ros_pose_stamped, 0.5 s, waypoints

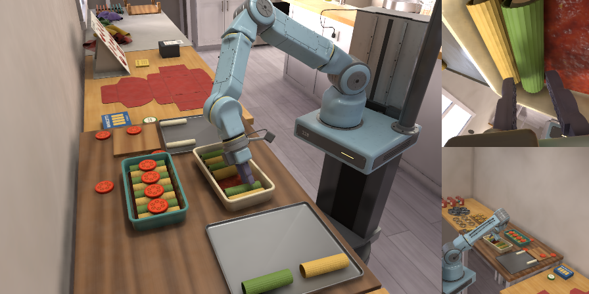R 597 105 52, -5 54 -84, -23 -83 -51, 32. Camera 1093 632 616, -51 -67 -54, -79 61 0
pose: {position: {x: 0.5972, y: 0.1047, z: 0.0520}, orientation: {x: -0.954, y: 0.105, z: 0.058, w: 0.274}}
gripper: {position: 0.0316}

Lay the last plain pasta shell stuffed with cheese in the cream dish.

pose: {position: {x: 0.6000, y: 0.1563, z: 0.0984}, orientation: {x: -0.966, y: 0.120, z: 0.046, w: 0.226}}
gripper: {position: 0.0395}
